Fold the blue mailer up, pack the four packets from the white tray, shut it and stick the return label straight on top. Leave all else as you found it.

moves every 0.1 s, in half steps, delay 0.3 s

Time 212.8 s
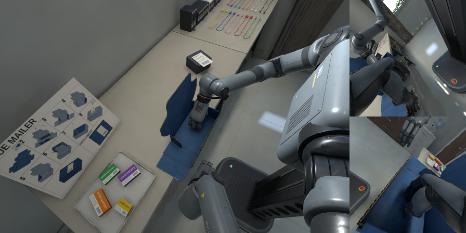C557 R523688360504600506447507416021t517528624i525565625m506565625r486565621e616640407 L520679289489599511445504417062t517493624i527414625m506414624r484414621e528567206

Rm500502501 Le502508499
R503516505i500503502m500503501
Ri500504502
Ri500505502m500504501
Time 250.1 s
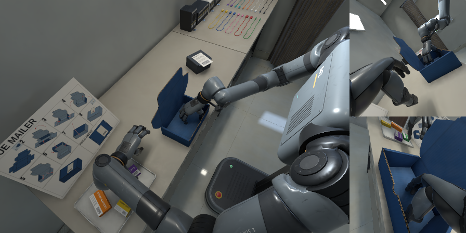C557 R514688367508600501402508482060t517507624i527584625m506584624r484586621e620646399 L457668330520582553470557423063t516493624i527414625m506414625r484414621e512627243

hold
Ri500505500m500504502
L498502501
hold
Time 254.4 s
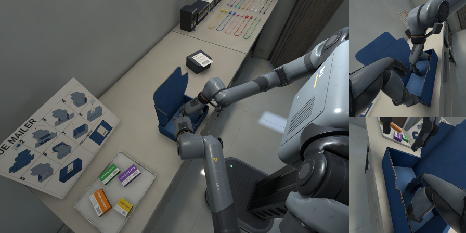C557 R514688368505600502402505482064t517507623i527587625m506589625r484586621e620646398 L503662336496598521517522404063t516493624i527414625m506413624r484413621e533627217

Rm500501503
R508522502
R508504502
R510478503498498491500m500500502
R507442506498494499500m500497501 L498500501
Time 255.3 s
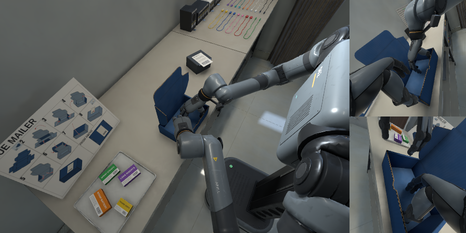C557 R515681368507600501402507480064t517507624i527586625m506589627r484586621e620645401 L503662336496598520517521404063t516493624i527414625m506413624r484413621e533627217

R533484571489472518500t500491501i500503500m500493500r500497500 L503512567471490492500
R538500582487470517500t500495500i500502500m500498500r500500499 L502510579467488493500
R540506583487468517500r500501500 L504522571470490494500
R541508581489470518500 L505548551478492496500
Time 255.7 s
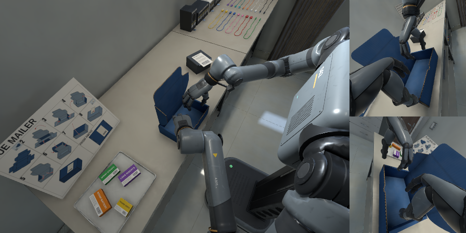C557 R518664374494600497406493466057t517512624i527584625m506588625r484586621e628639409 L503663339498599514519514403063t516493624i527414625m506413624r484413621e529630223

R537506580489470518500r500501500e536470512 L503574530486494498500
R535506579487470517500 L499586510494498498500
R522508582487472517500 L499580502
R492510587485480519500 L501558498
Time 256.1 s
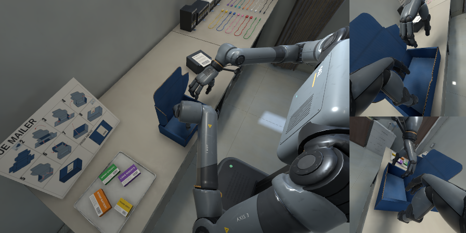C557 R527665392482597486419477446061t517508624i527586625m506586625r484587621e643627416 L504669354502600492527492404063t516493624i527414625m506413624r484413621e519636246

R463512587483486518500 L500538500
R442514578481492516500 L500528500
R431512565484498514500 L501522498
R433512544486500513500 L501522496
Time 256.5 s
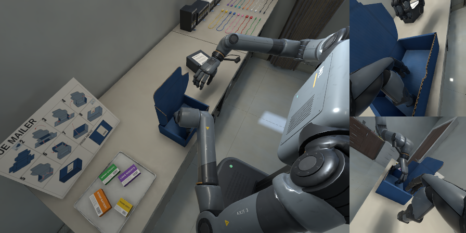C557 R530665410472592472435460435062t517508624i527586625m506586625r484587621e641627416 L504685355503599489528489405063t516493624i527414625m506413624r484413621e522639248

R438512517492500508500 Li500497501
R449508481497500503500
R464504462 Li500495501m500497501
R484502475500502500500 Lm500497501
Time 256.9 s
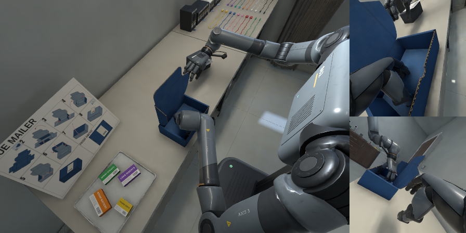C557 R516667423463583459444445439062t517508624i527586625m506586625r484587621e621631416 L504687356502600492528492404060t516493624i527416624m506415624r484413621e523640248

Li501494500m500497501
Li501494500
Li501493500
Lm500497501
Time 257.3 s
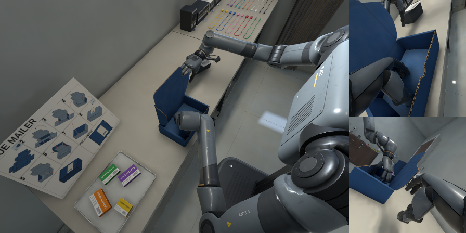C557 R508668418461582458445443439062t517508624i527586625m506586625r484587621e615632415 L504687356502600493528492404061t516493624i527417625m506414624r484413621e523640248

Li501492500
R497504505
Li501491499
R495502503
Li501490499m500497501
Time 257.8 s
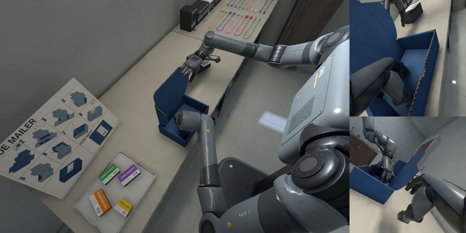C557 R509668418461582458445443440062t517508624i527586625m506586625r484587621e615632415 L504687356502600493528492404061t516493624i527416625m506414624r484413621e523640248

hold
hold
L501526496
L499530496
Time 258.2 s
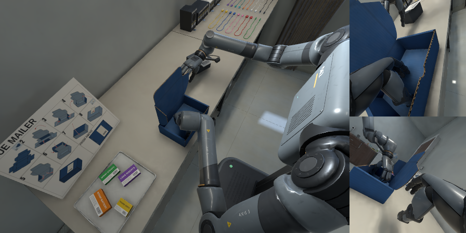C557 R508668418461582458444443440062t517508624i527586625m506586625r484587621e615632415 L504687356502600493528492404063t516493624i527413624m506414624r484413621e523640248

R512502493 L500532494i501494500
R530502481 Lm500496502
R540502475500504500500e565508496 Li501494501
R541500471500508500500 L501530496m500495502
R534496463501516496500 Li501494501
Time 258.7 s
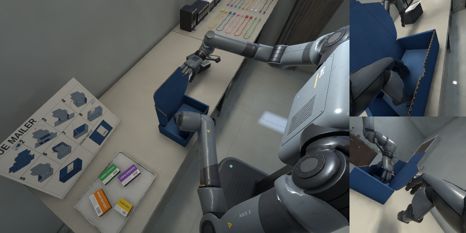C557 R510668417461582458445443440062t517508624i527586625m506586625r484587621e616633414 L504687356502600494528494404062t516493624i527413624m506415624r484413621e524640247

R526490457502524494500
R516486455506526491500i500501499 Lm500493502
R508486453510526486500i500503499 Li501493499m500493501
R502488445507522487500 L500532494
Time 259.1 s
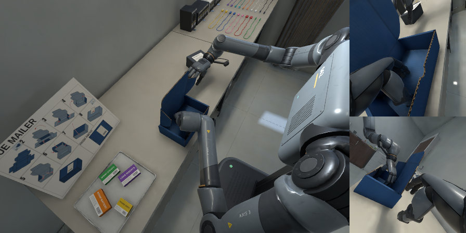C557 R518667411459583462439444443061t517508624i527585625m506586625r484587621e632634413 L504687356502600494528494404061t516493624i527414625m506416625r484413621e524640247

R498490435504518491500i500505500 Lm500493501
R496494429504514493500
R492496430504512493500i500504500 Lm500492502
R473502445501510496500i500500501
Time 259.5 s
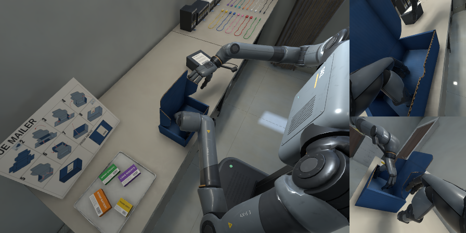C557 R522664400460588475425453454061t517508624i527584624m506586625r484587621e645631412 L504687356502600494528494404062t516493624i527414625m506415624r484413621e524640247

R451510467501506498500i500499500 L500530494m500492502
R443516489501496498500i500498500m500502499
R446520509501484498500m500501500
R463516515500486500500 Li500495501m500492502
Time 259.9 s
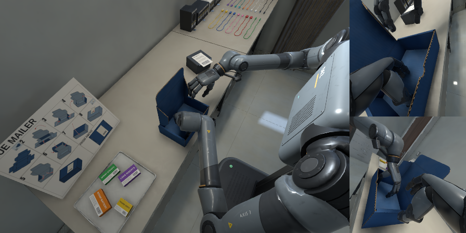C557 R519663385462590481418457461062t517508624i527588625m506585625r484586621e643635408 L504687356501600494528494404063t516493624i527413624m506414624r484413621e524640247

hold
Li500495501
R497502503
R519496497501506496500r500502500 L499532496i500496500
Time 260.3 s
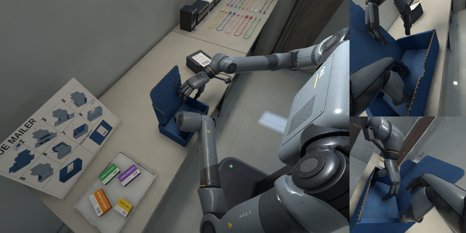C557 R510666385464591479421458455062t517508624i527586625m506587625r484586621e634634412 L504687356501600494528494404063t516493624i527413624m506414624r484413621e524640247

R549488488504514493500 Li500496499
R558486482505520487500 Li500496499
R555488481507522481500
R544492481508522477500
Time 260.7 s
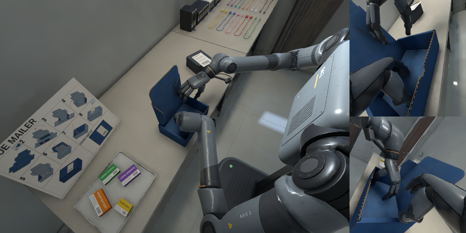C557 R512665384464591480420459456062t517508624i527586625m506587625r484586621e636634411 L504687356502600495528494404063t516493624i527413626m506414625r484413621e524640247

R535496484508522475500 Li500497500m500491502
R521498491505514481500r500499500
R504500499503506490500
hold
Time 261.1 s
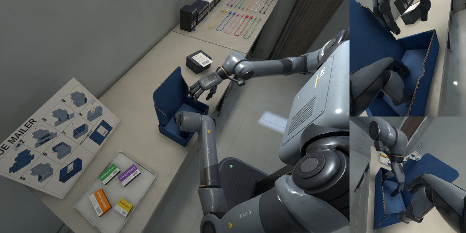C557 R525662380473596490410471467062t517508624i527586625m506587625r484587621e647636405 L504687356501600494528494404063t516493624i527413625m506414624r484413621e524640247

hold
R495504503 Li500498500
hold
Lm500490502
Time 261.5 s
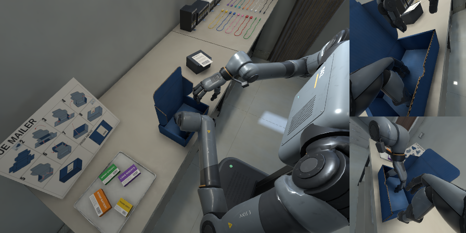C557 R529662379480598494406479474062t517508624i527586625m506587625r484587621e647638404 L504687356501600494528494404063t516493624i527413625m506414624r484413621e524640247

R495504505
hold
hold
R495504503
hold
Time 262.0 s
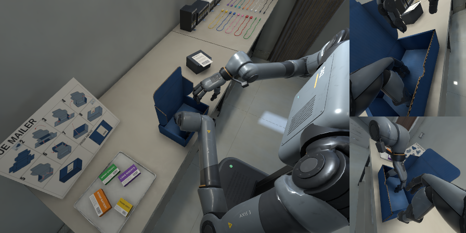C557 R529662379480598494406480473062t517508624i527586625m506587625r484586621e647638404 L504687356501600494528494404063t516493624i527413624m506414624r484413621e524640247

R505498514 L499524496i500499501m500489502
R525482540499504502500 L499506496491498496500
R544470561499508504500e561464504 L502490501496488499500
R553466567499508504500e568456501 L503482513506468508500i500501500
R548464568499506504500e559450505 L507478522517454515500m500500499
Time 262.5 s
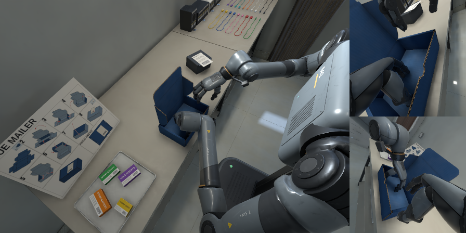C557 R530661381480598494406479474062t517508624i527586625m506587625r484586621e647637404 L504687356502600493528493404063t516493624i527412625m506413625r484413621e524640248

R537456572499504504500e544450514 L510482523522446518500i500502500m500508499
R516452574499500504500e517458523 L510488523524446519500m500509499
R482446578499494504500e482470539 L507490527526446519500i500501499
R456440580498488506500 L500492531524452521500m500503499
